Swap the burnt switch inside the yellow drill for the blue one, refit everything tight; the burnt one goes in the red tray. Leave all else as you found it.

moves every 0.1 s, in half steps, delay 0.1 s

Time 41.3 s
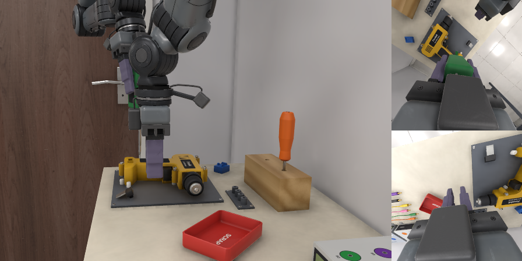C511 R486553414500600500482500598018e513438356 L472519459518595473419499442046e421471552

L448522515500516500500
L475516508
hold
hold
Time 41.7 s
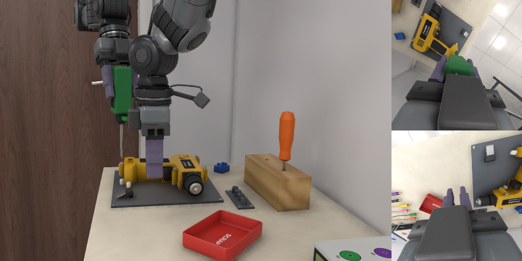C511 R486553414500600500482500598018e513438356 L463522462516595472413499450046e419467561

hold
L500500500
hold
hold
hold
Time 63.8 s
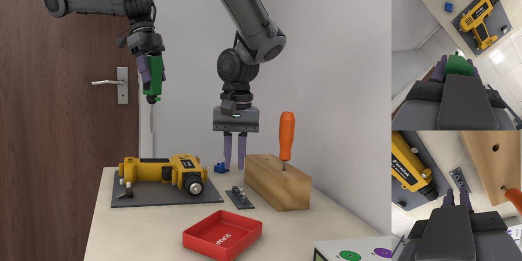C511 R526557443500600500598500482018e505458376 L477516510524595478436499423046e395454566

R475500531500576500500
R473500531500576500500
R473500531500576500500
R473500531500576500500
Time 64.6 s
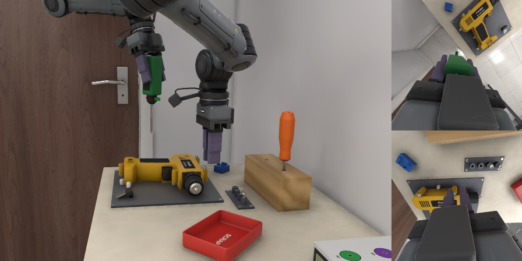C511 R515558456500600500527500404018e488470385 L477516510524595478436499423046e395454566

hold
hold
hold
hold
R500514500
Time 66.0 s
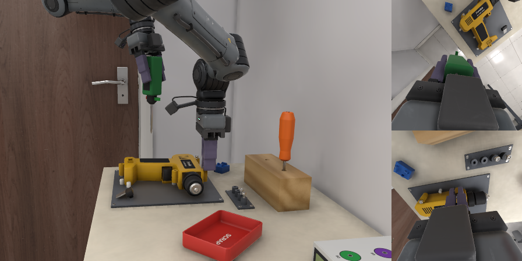C511 R514562457500600501517501401008e485471386 L477516510524595478436499423046e395454566

R500488500
hold
hold
hold
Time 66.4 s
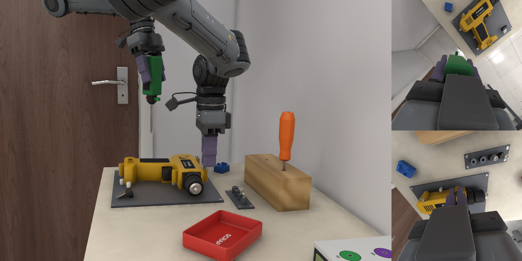C511 R514560457500600501517501401008e485471386 L477516510524595478436499423046e395454566

R500486500
R500474500
R500470500
R504470499498494500500
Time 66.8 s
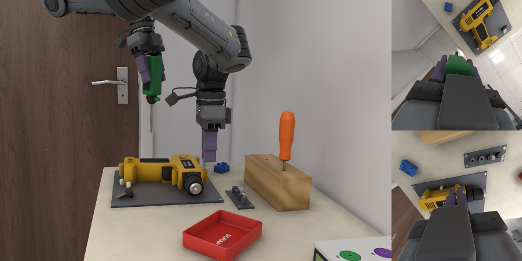C511 R514557457500600501517501402008e484472385 L477516510524595478436499423046e395454566

R522482484498472500500
R543494466500450500500
R556500456500438500500
R554502459500436500500
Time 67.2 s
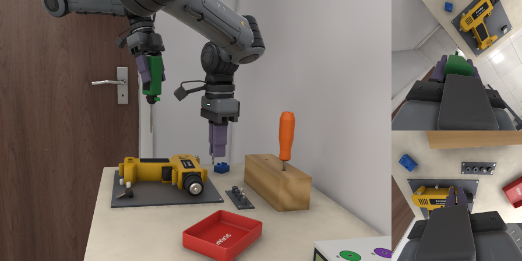C511 R520553452500600500542500409008e488470384 L477516510524594478436499423046e395454566

R547506466500436500500
R539514469500442500500e544470483
R529532477500464500500
R518542487
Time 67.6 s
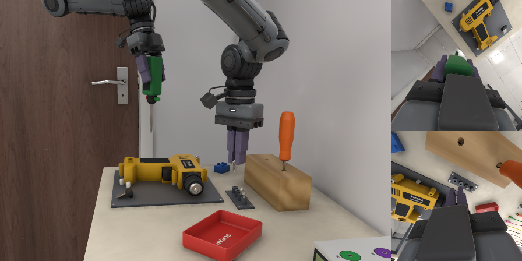C511 R530556444500600500577500437008e498463379 L477516509524595478436499423046e394454566

R505530495
hold
hold
hold
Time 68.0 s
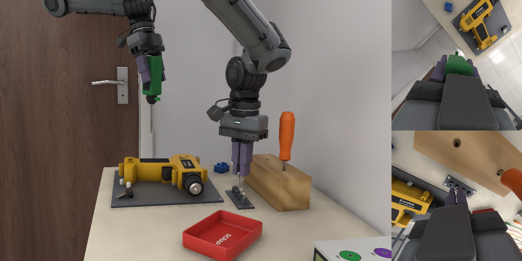C511 R531561443500600500579500438008e500463380 L477516510524595478436499423046e395454566

hold
R500510500
R500518502
R498518502
R498512502
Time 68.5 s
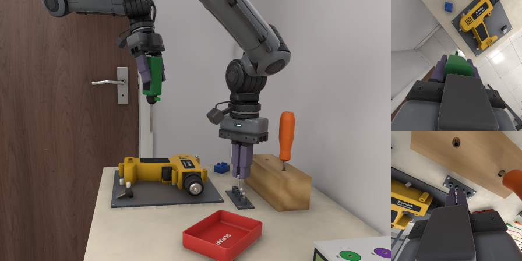C511 R531563443500600500579500438008e499463381 L477516510524595478436499423046e395454566

R500510500
R500510500
hold
hold
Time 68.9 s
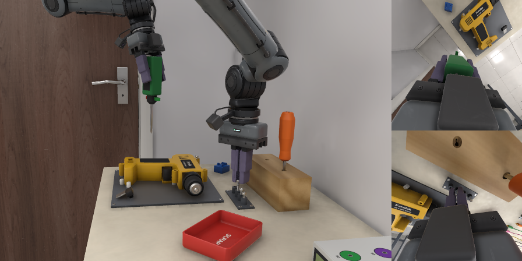C511 R531566443500600500578500438008e499463382 L477516510524595478436499423046e395454566

hold
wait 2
R500510500
R502518500500500500510
R500514500
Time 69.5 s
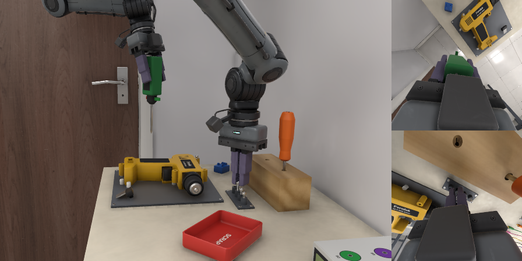C511 R531567443500600500579500438008e499464382 L477516510524595478436499423046e395454566

hold
R500500500
hold
hold
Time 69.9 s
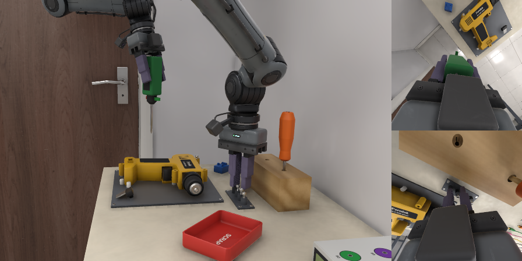C511 R531568443500600500579500438018e499464383 L477516510524595478436499423046e395454566

hold
hold
R498472502
R495444509500502500500
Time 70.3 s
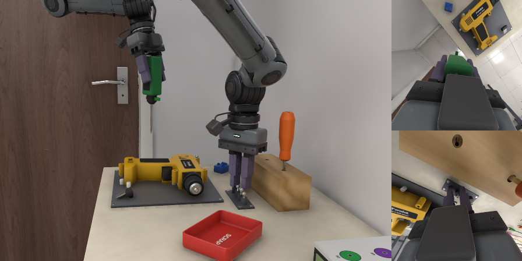C511 R531568443500600500579500438018e499464383 L477516510524595478436499423046e395454566

R483444531500518500500
R466460561500534500500
R451480583500546500500
R447494592500550500500
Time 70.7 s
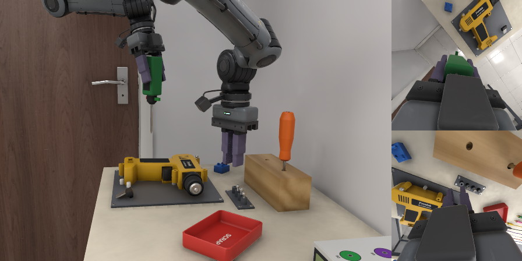C511 R526557453500600501567500425018e497466383 L477516510524595478436499423046e395454566

R445500594500552500500
R447502592500552500500e465520571
R451508585500550500500
R460512574500542500500
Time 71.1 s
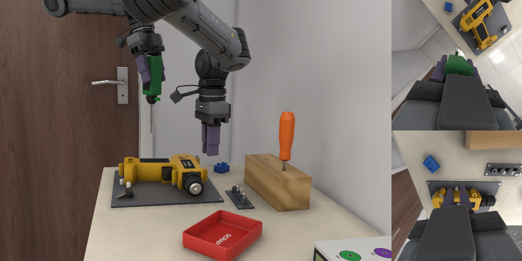C511 R514557473500600500532500405018e488471398 L477516510524595478436499423046e395454566

R473510543500524500500
hold
R502500498
hold
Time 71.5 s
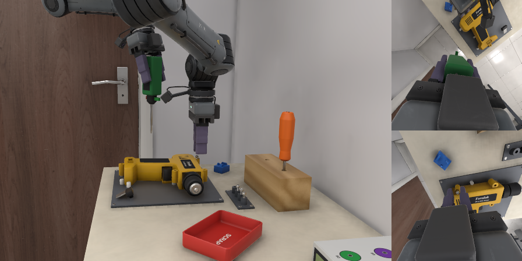C511 R509559480500600500517500402018e484473406 L477516509524595478436499423046e394454566

hold
hold
hold
hold
R502514500
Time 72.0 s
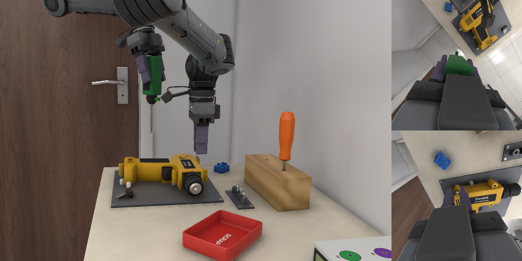C511 R509559480500600500518500402018e484473406 L477516510524595478436499423046e394454566

R502526500500502500482
R500520500
hold
R500500502
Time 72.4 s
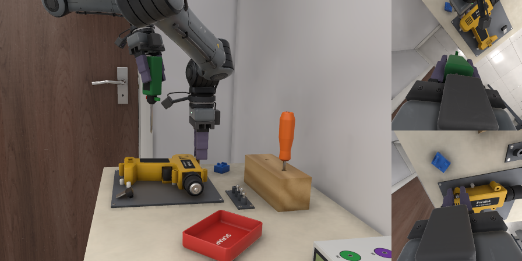C511 R510563480500600500517500401018e485472406 L477516510524595478436499423046e394454566

hold
hold
R500498500
R500492500
R500486500
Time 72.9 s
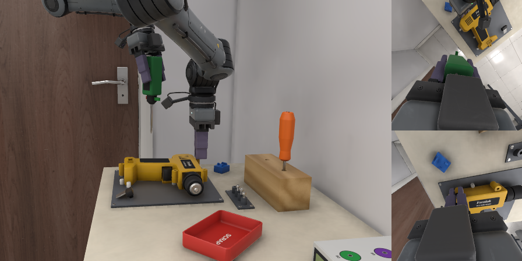C511 R510562481500600500517500401008e485472406 L477516510524595478436499423046e394454566

R500488500
hold
hold
hold
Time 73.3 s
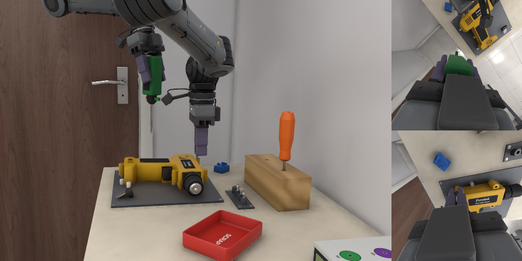C511 R510560481500600500517500401008e484473406 L477516510524595478436499423046e394454566

R500500500
R500498500
R500488500
R500476500
R502470500
R505470493500496500500
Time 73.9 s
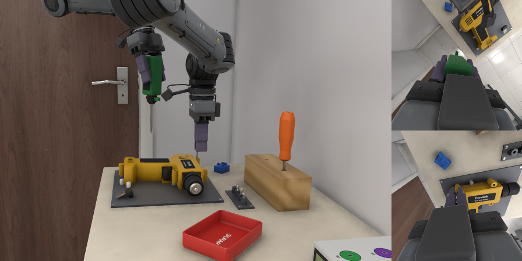C511 R510557481500600500517500401008e483473406 L477516510524595478436499423046e394454566

R524482463500474500500e516496477
R547494427498452500500e543486454
R562498409498442500500 L502498498
R560502409500440502500
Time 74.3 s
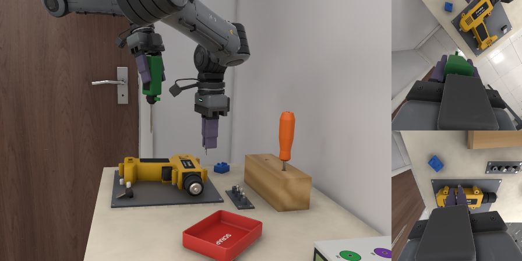C511 R517553470501600500540500408008e487472400 L477516510524594478436499423046e394454566

R556504411500440502500
R555510416500444500500
R541530440500460500500
R521546468500480500500
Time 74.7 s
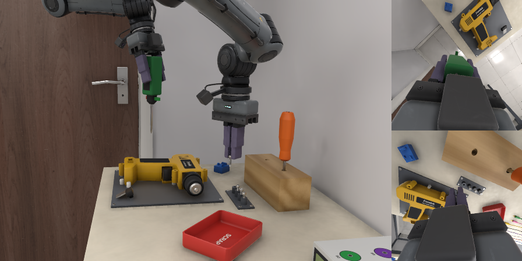C511 R529555451500600500575500434008e496466386 L477516509524594478436499423046e394454566

R506534489
hold
R502500500
hold
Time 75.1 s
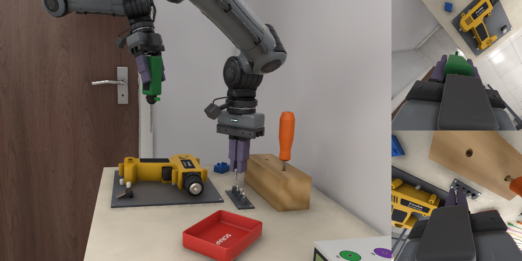C511 R530561449500600500578500438008e498465384 L477516509524595478436499423046e394454566

hold
R500500500
R500502500500498500500
R500510500
R500518500
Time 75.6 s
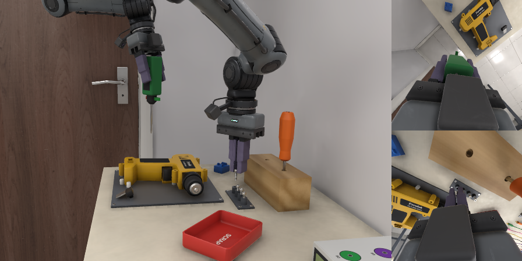C511 R530561449500600500579500438008e498465384 L477516509524595478436499423046e394454566

R498518500
R498512500
R500510500
R500510500
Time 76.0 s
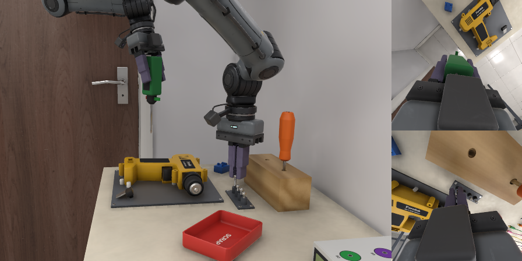C511 R530565449500600500579500438008e498465385 L477516509524595478436499423046e394454566

hold
hold
hold
R502510500
R502518500500500500510
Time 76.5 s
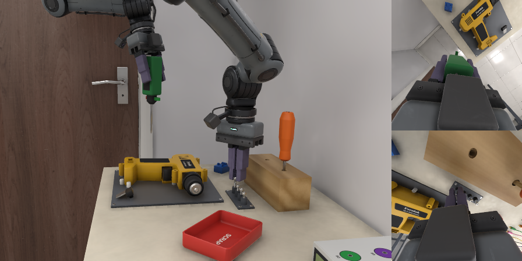C511 R530566449500600500579500438008e498465386 L477516509524595478436499423046e394454566

R500512502
hold
hold
hold
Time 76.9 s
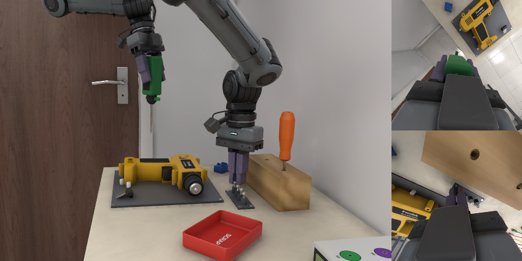C511 R530568449500600500579500438009e498466387 L477516509524595478436499423046e394454566

hold
hold
hold
R498474500
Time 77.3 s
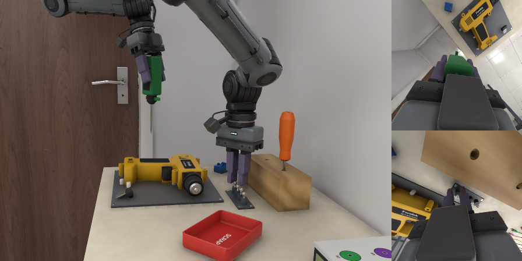C511 R530568449500600500579500438018e498466387 L477516509524595478436499423046e394454566

R490448504500504500540
R466446514500518500540
R436462527500532500540e463518494
R413480535500542500540e450526502
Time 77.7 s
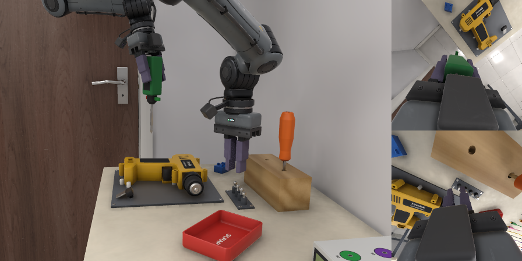C511 R527560450500600500575500434022e495466384 L477516509524594478436499423046e394454566

R405494538500548500536
R401500539500548502500
R401500541500548502500
R403500541500548500500
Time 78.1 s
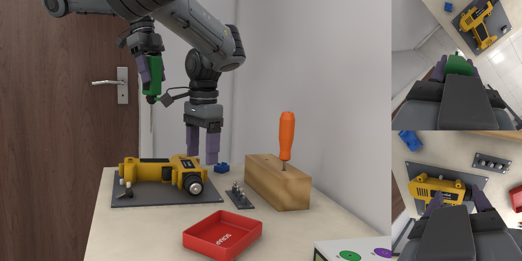C511 R507557458500600500548500413072e482472385 L477516509524595478436499423046e395454566

R403502541500548500500
R409508536500544500500
R422514531500538500500
R456510517500522500500
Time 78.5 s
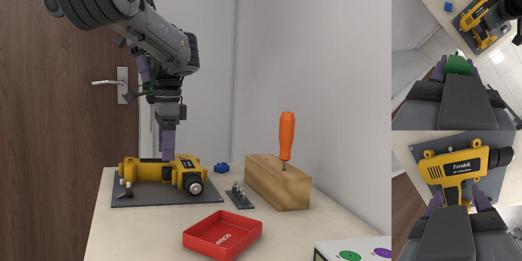C511 R486558466500600500514500401072e469476387 L477516510524595478436499423046e395454566

hold
R502500500
R500500500500500500500
R500500500
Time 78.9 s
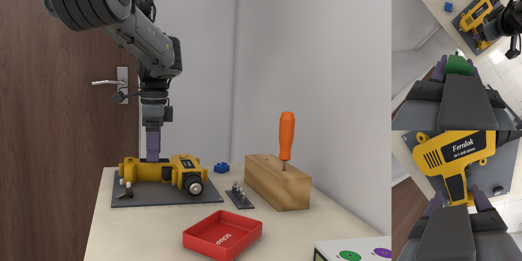C511 R481559469500600500504500400072e467476387 L477516509524595478436499423046e395454566

R500500500
hold
hold
R500516500e519496503
R500532500
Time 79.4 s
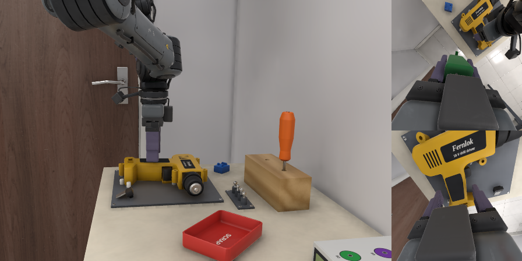C511 R480559469500600500504500400072e467476387 L477516509524595478436499423046e395454566

R502532500
R498526500
R498516500
hold
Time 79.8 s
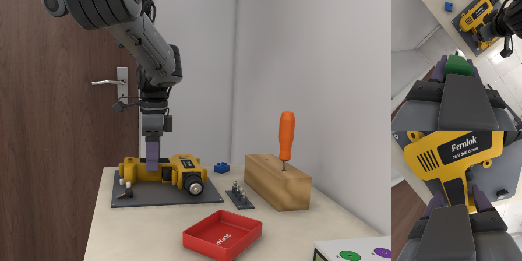C511 R480566469500600500504500400072e471476389 L477516509524595478436499423046e394454566

hold
R500500502500500500460
R500500500500500500460
R500500500500500500460
R500500500
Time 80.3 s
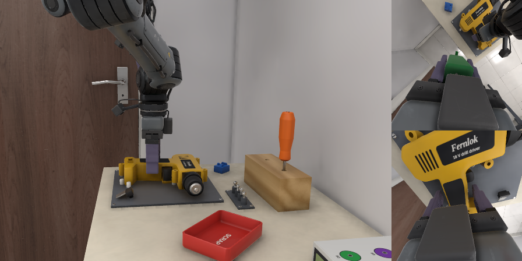C511 R480566469500600500504500400072e471476389 L477516510524595478436499423046e394454566

R500500500500500500460
R500498500500500500460
R500498500500500500490
R500500502500500500490
